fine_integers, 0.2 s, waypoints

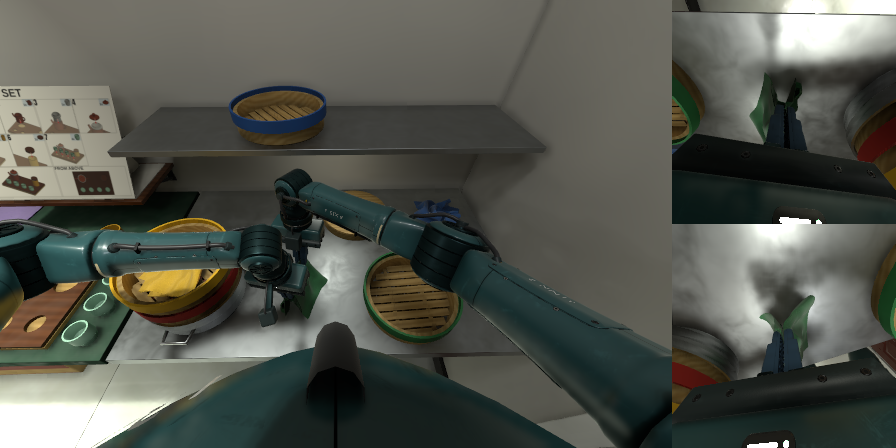R 478 87 103, -12 2 -99, -19 -98 0, 3. L 388 108 103, 18 -4 -98, 19 98 0, 3. Base. Head 0 46. Camera 110 0 611, 70 0 -72, 0 -100 0
47750,8669,10288,-31105,3043,1885,327,38804,10795,10300,2857,29441,-284,340,0,0,0,-9,8000

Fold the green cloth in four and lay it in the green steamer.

47250,8169,11788,-31108,2867,1978,0,38303,9796,11800,2710,29474,-268,0,11,0,0,15,7985
